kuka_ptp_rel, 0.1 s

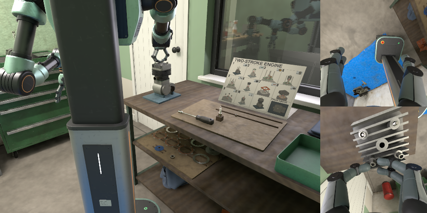R joints 52 -3 52 -2 -103 -119, 681 -220 238, 0 0 -100, -51 86 0, 13, tips 0 -15 130, 12 15 131, -12 14 130. L joints -29 12 134 11 -103 99, 277 254 132, 0 0 -100, 0 -100 0, 126, tips 0 75 145, 12 -74 147, -12 -74 147. Torso joints 836. Base. Camera -784 -250 540, 92 3 -40, 2 -100 -2

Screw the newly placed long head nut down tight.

R: PTP_REL {A1 -0.46, A2 -0.09, A3 0.92, A4 -0.08, A5 -0.27, A6 -12.23}
R: SET_thumb({thumb_x 0.0, thumb_y 1.0, thumb_z -0.1})
